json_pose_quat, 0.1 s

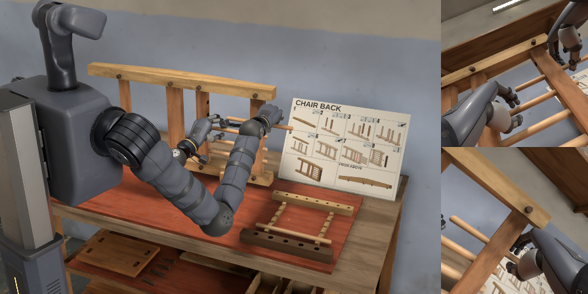R 705 -174 259, 68 19 -71, 68 19 71, 21, tips 15 29 124, 24 65 125, 6 65 125, -10 40 61, -21 40 55. L 657 -7 211, 94 -6 -33, -33 -9 -94, 20, tips 15 -29 124, 24 -65 126, 7 -65 126, -10 -40 62, -22 -40 56. Base. Camera -703 -1148 1000, 69 58 -43, 64 -77 -1
{"right": {"position": [0.705, -0.174, 0.259], "rotation": [0.231, 0.558, 0.736, 0.306], "gripper": 0.021, "thumb": [0.015, 0.029, 0.124], "index": [0.024, 0.065, 0.125], "middle": [0.006, 0.065, 0.125], "ring": [-0.010, 0.040, 0.061], "little": [-0.021, 0.040, 0.055]}, "left": {"position": [0.657, -0.007, 0.211], "rotation": [0.372, -0.590, 0.563, -0.444], "gripper": 0.020, "thumb": [0.015, -0.029, 0.124], "index": [0.024, -0.065, 0.126], "middle": [0.007, -0.065, 0.126], "ring": [-0.010, -0.040, 0.062], "little": [-0.022, -0.040, 0.056]}, "base": [0.000, 0.000, 0.000]}

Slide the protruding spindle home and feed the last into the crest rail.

{"right": {"position": [0.693, -0.185, 0.269], "rotation": [0.228, 0.559, 0.737, 0.303], "index": [0.023, 0.065, 0.125], "ring": [-0.010, 0.040, 0.063], "little": [-0.020, 0.038, 0.058]}, "left": {"position": [0.642, -0.008, 0.216], "rotation": [0.374, -0.588, 0.562, -0.446], "gripper": 0.021, "index": [0.024, -0.064, 0.126], "ring": [-0.010, -0.040, 0.065], "little": [-0.022, -0.040, 0.057]}}
